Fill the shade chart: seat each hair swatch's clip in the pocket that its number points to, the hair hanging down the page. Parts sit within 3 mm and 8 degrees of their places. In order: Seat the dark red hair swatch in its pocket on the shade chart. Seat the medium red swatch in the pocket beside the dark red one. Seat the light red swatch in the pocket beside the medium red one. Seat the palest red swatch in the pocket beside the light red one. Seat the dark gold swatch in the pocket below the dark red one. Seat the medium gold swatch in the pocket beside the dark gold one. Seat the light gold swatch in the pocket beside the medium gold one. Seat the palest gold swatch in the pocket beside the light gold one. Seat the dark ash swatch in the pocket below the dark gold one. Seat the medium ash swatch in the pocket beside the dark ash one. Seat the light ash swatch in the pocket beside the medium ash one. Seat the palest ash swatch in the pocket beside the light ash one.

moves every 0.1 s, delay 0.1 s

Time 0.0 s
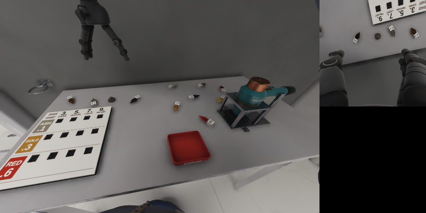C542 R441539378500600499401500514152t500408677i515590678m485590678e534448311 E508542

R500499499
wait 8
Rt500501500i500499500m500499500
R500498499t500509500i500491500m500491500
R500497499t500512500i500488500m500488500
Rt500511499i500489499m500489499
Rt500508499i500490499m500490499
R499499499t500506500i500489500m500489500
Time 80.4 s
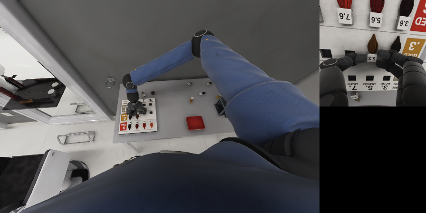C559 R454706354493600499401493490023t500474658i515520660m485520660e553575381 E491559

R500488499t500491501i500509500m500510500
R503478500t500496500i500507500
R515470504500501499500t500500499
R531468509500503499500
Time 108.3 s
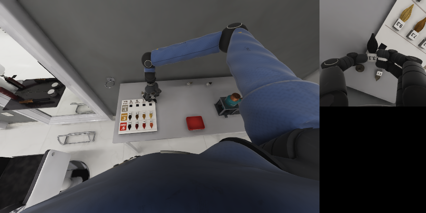C559 R483692383501600499412501452019t500476659i515518660m485518660e585568379 E491559

R435498486500524500500e441510504
R434499484500522500500e437501502
R436501485500518500500e436496500
R443507488501512501500e443506496
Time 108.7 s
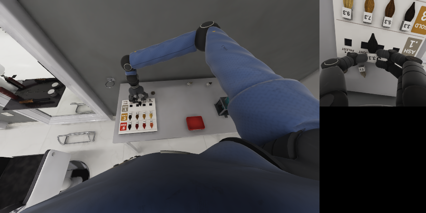C559 R455692377502600498401501484019t500476659i515518660m485518660e556568382 E491559

R453516489501508501500e455518493
R471519493e473517494
R488519496
R498514499
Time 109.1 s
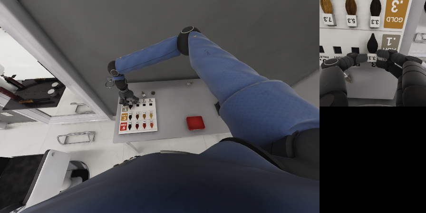C559 R438699374502600499400502494019t500476659i515518660m485518660e536571380 E491559

R501508500
R500503499
R499500499500500500500
hold
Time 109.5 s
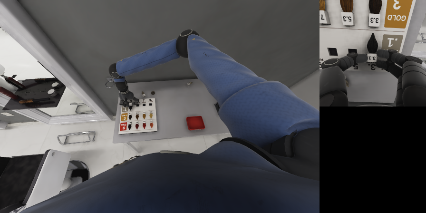C559 R438703374501600499400501494019t500476659i515518660m485518660e535574379 E491559

hold
R500499499
hold
R501499498
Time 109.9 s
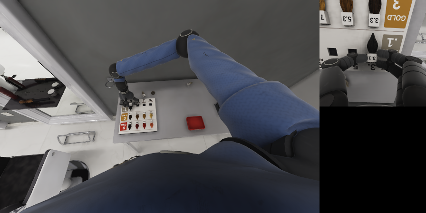C559 R438703374501600499400501494019t500476659i515518660m485518660e535574379 E491559

hold
hold
hold
R499501499
R498504499500501499500
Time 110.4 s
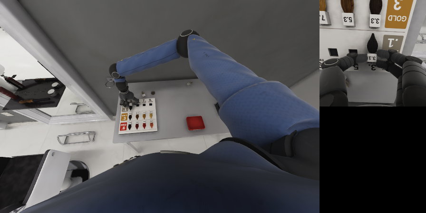C559 R438703374501600499400501494019t500476659i515518660m485518660e536574380 E491559

R498504499
R499503499
R500504499
R500504499
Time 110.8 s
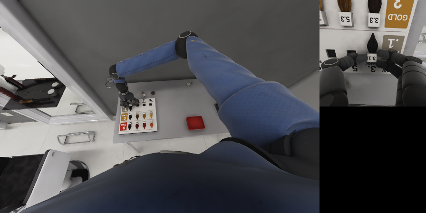C559 R438705374502600498400502495019t500476659i515518660m485518660e535576379 E491559

R500502499
hold
hold
Rt500502499m500498499
R499498499t500501500i500499500m500499500
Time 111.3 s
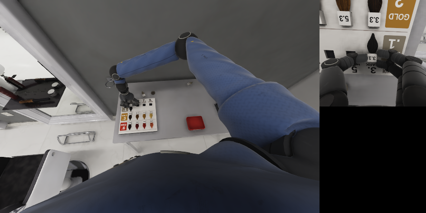C559 R438706374502600498400502495019t500476658i515518660m485518660e534577379 E491559

Rt500499500i500501500m500501500
Rt500498500i500502500m500502500
Rt500497500i500504500m500504500
R500498499t500496500i500505500m500505500
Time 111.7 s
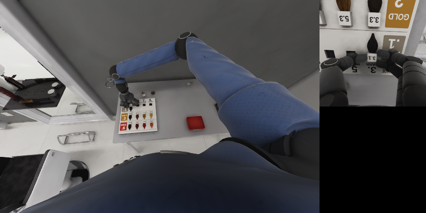C559 R438706374502600498400502495022t500475659i515520660m485520660e534576379 E491559

R500489499t500492500i500511500m500510500
R502478500t500494500i500509500m500509500
R515470505500498499500
R531468509500496499500e531474508
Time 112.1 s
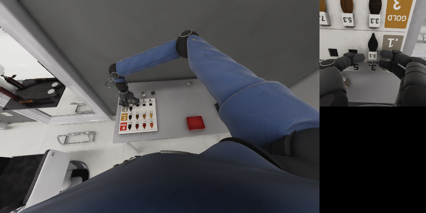C559 R439701374502600499400502495038t500468659i515529660m485528660e536574380 E491559

R546477515500492500500e544476508
R556490518500487500500e552485505
R560497520500483500500t500501500e556489502
R559499519500480500500e553487500
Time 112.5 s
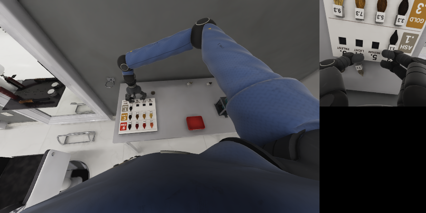C559 R457692381502600500402502482042t500467659i515531661m485531660e554564383 E491559

R559500519500479499500e552486498
R559498520500479499500e550485496
R559498520500479499500
R560499520500479499500
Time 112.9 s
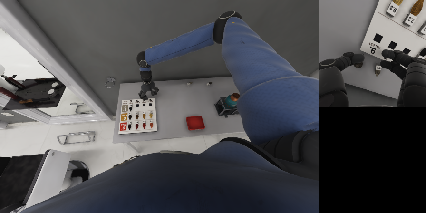C559 R483692389502600500412502453041t500468659i515531661m485531660e577557382 E491559

R559499519500479500500e549489489
R560499520500479500500e546486488
R560498520500478500500
R558498519500478500500
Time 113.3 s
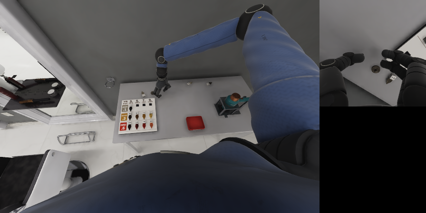C559 R510692398501600501431501427041t500468659i515531661m485531660e599551377 E491559

R559498520500479499500
R560499520500479499500e536488484
R559498520500479500500e536494482
R558498519500479500500
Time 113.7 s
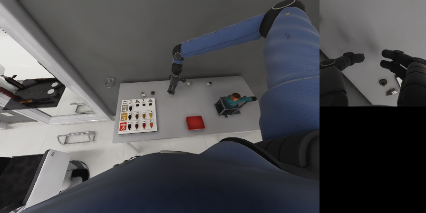C559 R536692407501600500459501409041t500468659i515531661m485531660e617546369 E491559

R560499519501479499500e537505479
R560498520501478499500e536510478
R559499519500478500500e534512478
R558498520500479500500e527504482
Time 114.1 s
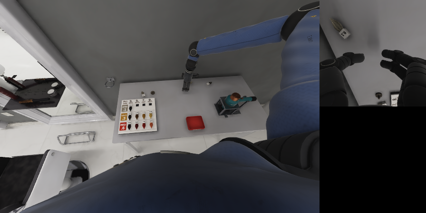C559 R562692416500600500490500400041t500468659i515531661m485531660e634546360 E491559

R559499519501479499500e521497485
R559498520501479499500e515495488
R559497520500479499500
R559497520500479499500
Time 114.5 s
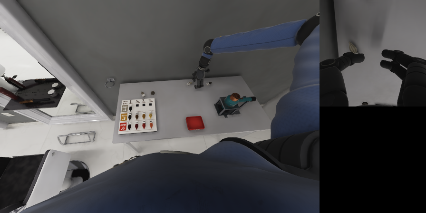C559 R588693425500600500522500402041t500468659i515531661m485531660e644546352 E491559

R559500519501482499500
R557504518501486499500e509514493
R547513515500491499500e504527497
R535524511500496500500e498531501
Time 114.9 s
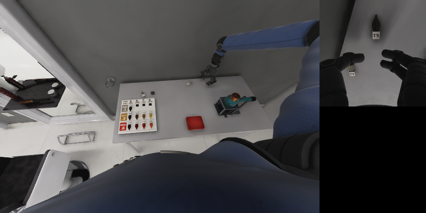C559 R614693434500600500548500412041t500468659i515531661m485531660e649547348 E491559

R518525506501498500500e495524503
R505519501e494517505
R499509498
R498501498
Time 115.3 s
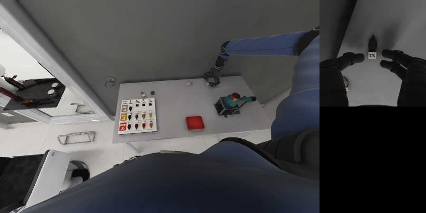C559 R624703437499600499552500414041t500468659i515531661m485531660e648556348 E491559

hold
hold
hold
hold
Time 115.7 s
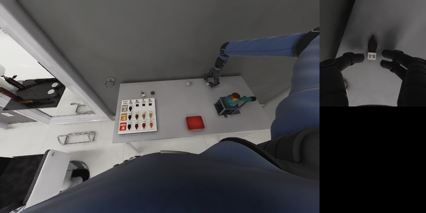C559 R624704437500600500552500414041t500468659i515531661m485531660e648556348 E491559

hold
R498497499
R498497499
hold
hold
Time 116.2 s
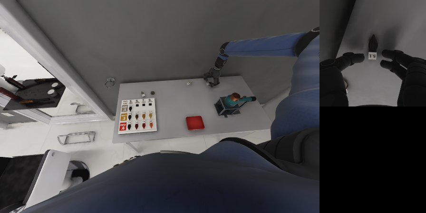C559 R624704437500600500552500414041t500468659i515531661m485531660e648556348 E491559

R498504498500500499500t500505500i500494500m500495500
R496509497
R497510498m500495500
R499506499500500500500t500503500i500494500m500495500
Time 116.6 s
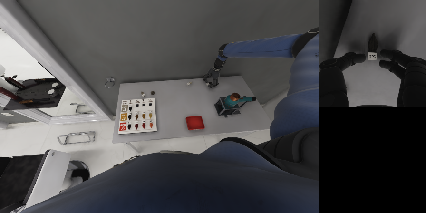C559 R623707436500600500552500414032t500472659i515526660m485527660e647558349 E491559

R499502499i500495500m500495500
Rt500503500i500494500m500495500
Rt500503500i500494500m500495500
Rt500504500i500494500m500495500
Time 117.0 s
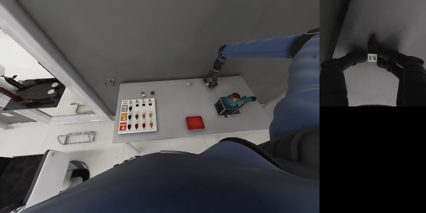C559 R623709436500600500552500414023t500475659i515520661m485522660e646559349 E491559

Rt500499500i500499500m500495500
Rt500500499i500499499m500499499
R499497499t500502498i500497498m500499498
R499488499t500504498
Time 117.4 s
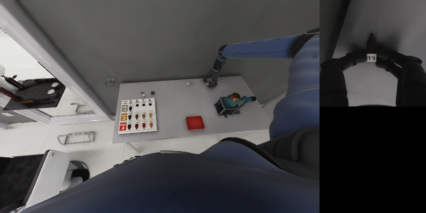C559 R623709436500600500552500414021t500475659i515518661m485518660e646559349 E491559

R497477498t500503499i500498499m500499500
R487465494500502500500i500498499
R475459489500506500500m500498500
R459468484500511500500t500503499i500497499
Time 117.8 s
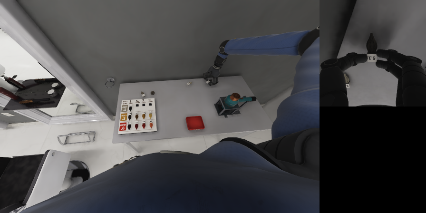C559 R619698435500600500549500413020t500476658i515518660m485519660e649555347 E491559

R446483480499515500500m500497499e493499507
R440494479498519500500t500504499i500496499e486503512
R438498479499522500500e484506514
R439500477499523500500
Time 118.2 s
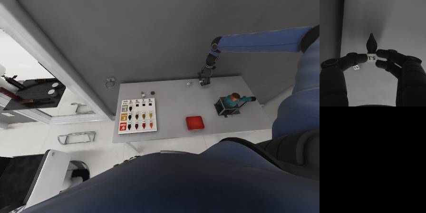C559 R597692427501600500526499404019t500476659i515517660m485518660e649552348 E491559

R440499477499523500500
R440499477499523500500
R439498477499524501500e476511518
R439499477499524501500e476510517
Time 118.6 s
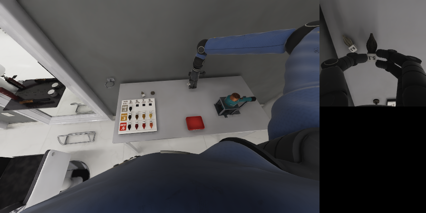C559 R570692418501600499491499400019t500476659i515517660m485518660e642556354 E491559

R439498478499523501500e474513517
R440499477499523501500e472514517
R440499477499523501500e469512518
R440499477499523501500
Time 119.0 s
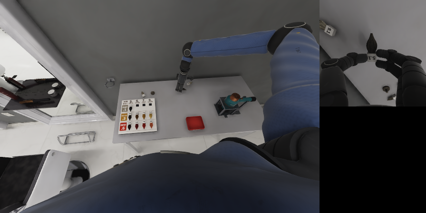C559 R544692408500600498457498410019t500476659i515517660m485518660e631560361 E491559

R440498478499523501500
R440499477499523500500
R440499478499523500500e461515516
R440499477499523501500e462514514
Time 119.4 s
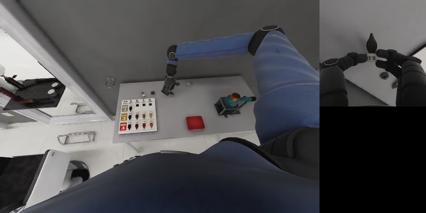C559 R518692399499600497429497430019t500476659i515517660m485518660e616566369 E491559

R440498477499523501500e461513513
R439499477499524501500e455509514
R440499477500523501500e453500514
R440498477500523501500e452501512
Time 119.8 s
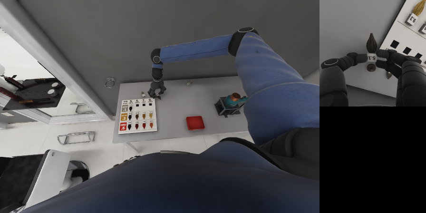C559 R492692390497600497409496459019t500476659i515517660m485518660e597570376 E491559

R441498477500523501500e453511508
R441500478500520501500e451513506
R442502478500516501500e446498507
R448508480500511501500e450499504
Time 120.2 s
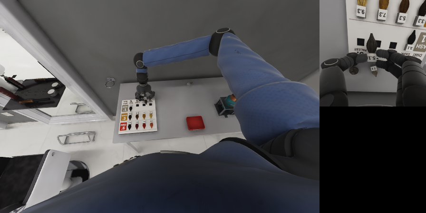C559 R467692381496600498401495490019t500476659i515517660m485518660e575573380 E491559

R459515484500506501500e461510500
R476519490
R490518495
R498513499
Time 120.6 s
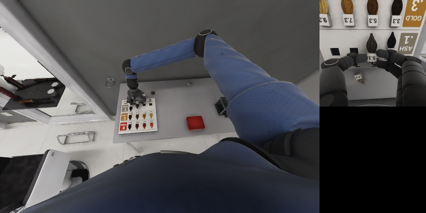C559 R452699376495600498400495498019t500476659i515517661m485518660e557575381 E491559

R500508499
hold
R499500499
hold
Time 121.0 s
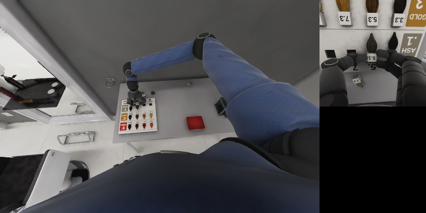C559 R452703376495600498400495498019t500476659i515517661m485518660e556578380 E491559

hold
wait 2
R500499499
hold
hold
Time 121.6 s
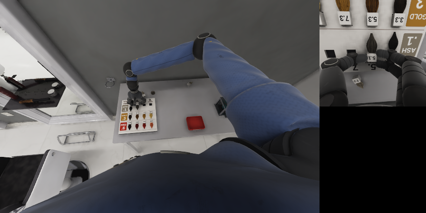C559 R452703376495600498400495498019t500476659i515517661m485518660e556578380 E491559

hold
R500500498500501498500
R499501497500502497500
R499502497500502498500
R499503498
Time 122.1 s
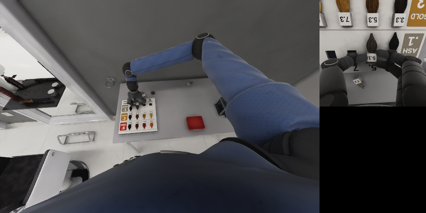C559 R452703375497600498400497499019t500476659i515517661m485518660e555578380 E491559

R499503499
R499503499
hold
hold
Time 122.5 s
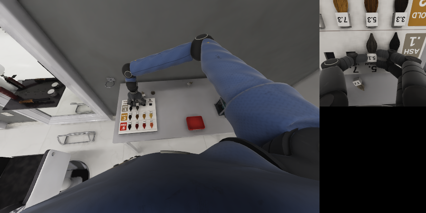C559 R452705375497600498400497500019t500476659i515517661m485518660e554579380 E491559

hold
Rt500503498i500498499m500498499
Rt500501500i500499500m500499500
Rt500499500i500501500m500501500
Rt500498500i500502500m500502500
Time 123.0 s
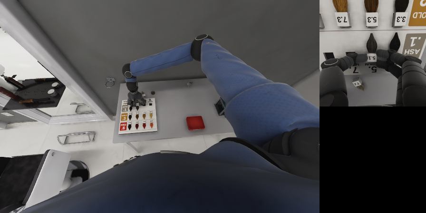C559 R452705375497600498400497500019t500476659i515517661m485518660e554580380 E491559

Rt500497500i500504500m500504500
R500497499t500495500i500505500m500505500
R500489499t500491501i500514500m500511500
R500481502500499499500t500495500i500511500
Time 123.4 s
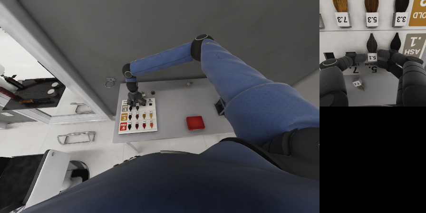C559 R452705375497600498400497500026t500472659i515521661m485522660e554579380 E491559

R505476515501494499500i500507499
R512476529501489499500t500500499e507474505
R518484542501485498500
R520496548501482498500
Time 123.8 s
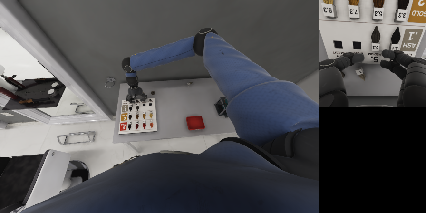C559 R456695384499600499401498488041t500467659i515531660m485531660e557569382 E491559

R517508543501484499500
R513517533501488499500
R507519518501493499500
R501516506
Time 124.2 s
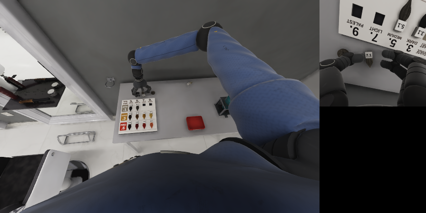C559 R463699400500600499405500469041t500467659i515531660m485531660e559568382 E491559

R500510499
hold
hold
R499498499
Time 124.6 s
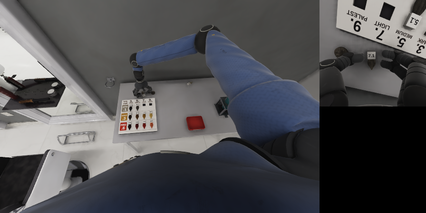C559 R464704402501600499406500467041t500467659i515531660m485531660e558571382 E491559

hold
hold
R498499499
hold
hold
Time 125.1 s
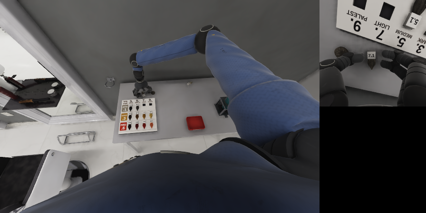C559 R463704402501600500406500467041t500467659i515531660m485531660e558571382 E491559

hold
R500504501501495500500t500506500i500495500m500495500
R501510502501492501500e497502500
R501511501500494501500t500505500i500495500m500495500
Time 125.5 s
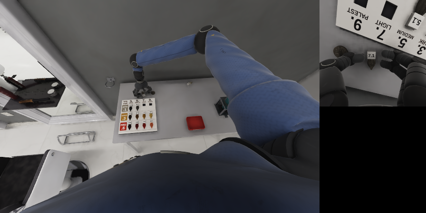C559 R464705403500600500407500462036t500470659i515529660m485529660e557571382 E491559

R500507500t500503500i500495500m500495500
R499503499i500495500m500495500
R499500499t500502500i500495500m500495500
Rt500503500i500495500m500495500
